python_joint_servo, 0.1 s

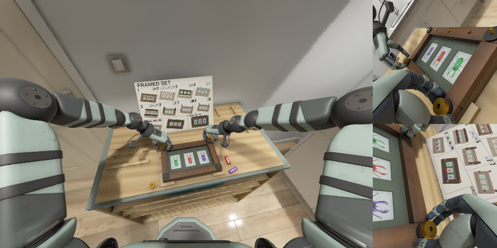R joints 130 25 23 107 2 -6 -60, 516 -122 914, -1 0 -100, 64 77 -1, 31, tips 13 17 105, 20 61 106, 5 61 105, -8 33 55. L joints 131 17 10 102 -21 -31 -84, 468 117 916, -1 0 -100, -1 100 0, 31, tips 12 -17 105, 20 -61 105, 6 -61 105, -8 -34 55. Torso joints 717. Base. Head 0 47. Camera 134 -1 1450, 68 0 -73, 0 -100 0
right.servo_j([2.265, 0.439, 0.398, 1.869, 0.036, -0.110, -1.051])
right.gripper.move(0.031)
right.move_thumb(0.013, 0.017, 0.105)
right.move_index(0.020, 0.061, 0.106)
right.move_middle(0.005, 0.061, 0.105)
right.move_ring(-0.008, 0.033, 0.055)
left.servo_j([2.281, 0.298, 0.169, 1.786, -0.374, -0.542, -1.475])
left.gripper.move(0.031)
left.move_thumb(0.012, -0.017, 0.105)
left.move_index(0.020, -0.061, 0.105)
left.move_middle(0.006, -0.061, 0.105)
left.move_ring(-0.008, -0.034, 0.055)
torso.move(0.717)
base.move(0.000, 0.000, 0.000)
head.move(0.000, 0.822)

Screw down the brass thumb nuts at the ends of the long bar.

right.servo_j([2.188, 0.414, 0.360, 1.660, -0.135, -0.511, -1.418])
right.move_thumb(0.013, 0.018, 0.105)
right.move_ring(-0.008, 0.033, 0.056)
left.servo_j([2.361, 0.340, 0.195, 1.990, -0.234, -0.160, -1.187])
left.move_thumb(0.013, -0.016, 0.104)
